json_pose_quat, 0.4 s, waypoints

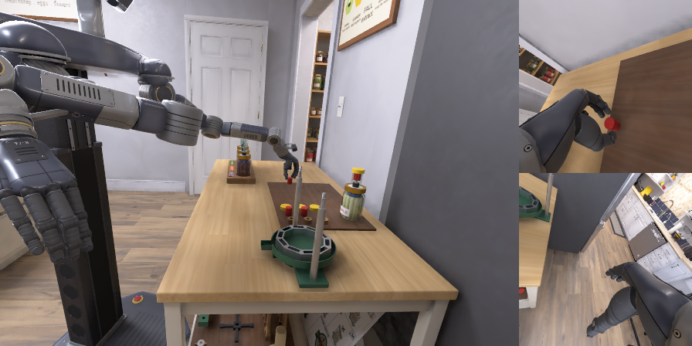R 321 -397 209, 0 0 -100, 96 -30 0, 96, tips 15 -12 123, 21 106 124, 4 106 125, -13 107 122, -28 104 102. L 580 554 47, 0 0 -100, -62 -79 0, 34, tips 15 -22 124, 23 -70 125, 6 -72 125, -10 -40 66, -21 -39 60. Base. Camera 661 -646 406, -19 94 -28, 98 21 5
{"right": {"position": [0.321, -0.397, 0.209], "rotation": [0.001, 0.805, 0.594, 0.001], "gripper": 0.096, "thumb": [0.015, -0.012, 0.123], "index": [0.021, 0.106, 0.124], "middle": [0.004, 0.106, 0.125], "ring": [-0.013, 0.107, 0.122], "little": [-0.028, 0.104, 0.102]}, "left": {"position": [0.580, 0.554, 0.047], "rotation": [0.002, 0.945, -0.326, 0.001], "gripper": 0.034, "thumb": [0.015, -0.022, 0.124], "index": [0.023, -0.070, 0.125], "middle": [0.006, -0.072, 0.125], "ring": [-0.010, -0.040, 0.066], "little": [-0.021, -0.039, 0.060]}, "base": [0.000, 0.000, 0.000]}

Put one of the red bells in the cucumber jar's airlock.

{"right": {"position": [0.320, -0.398, 0.209]}, "left": {"position": [0.580, 0.554, 0.043], "rotation": [0.001, 0.945, -0.326, 0.002], "gripper": 0.022, "thumb": [0.015, -0.028, 0.124], "index": [0.023, -0.062, 0.125], "middle": [0.006, -0.065, 0.125], "ring": [-0.010, -0.041, 0.066]}}
